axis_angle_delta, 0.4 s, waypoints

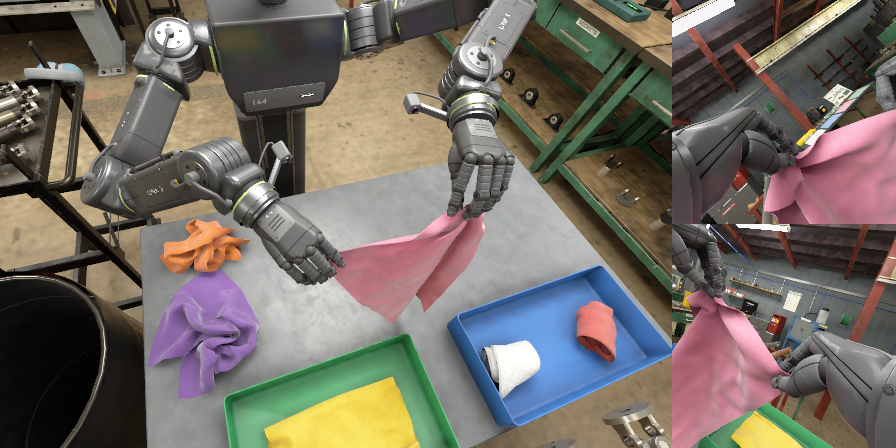R 622 -54 1159, 37 54 -76, 83 17 53, 0, tips 14 33 105, 18 42 105, 2 38 105, -11 39 102, -24 40 91. L 629 106 1235, 61 -27 -75, -68 29 -67, 0, tips 11 -33 105, 21 -38 104, 1 -41 106, -11 -38 102, -23 -40 92. Base. Camera 802 -150 1563, -50 24 -83, 33 94 8

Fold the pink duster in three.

right position: 1.6 0.0 4.1; rotation: -0.62 -0.76 -0.19 15.0; thumb: 0.1 1.7 -0.7; index: -0.2 -1.0 -0.4; middle: 0.1 -0.4 -0.2; ring: 0.0 0.0 0.0; little: 0.0 0.0 0.0
left position: 1.2 1.5 -0.2; rotation: -0.27 -0.63 -0.72 3.6; gripper: 0.1; thumb: 0.3 -1.9 -0.8; index: -0.5 0.7 -0.3; middle: 0.3 0.7 -0.4; ring: 0.0 0.0 0.0; little: 0.0 0.0 0.0
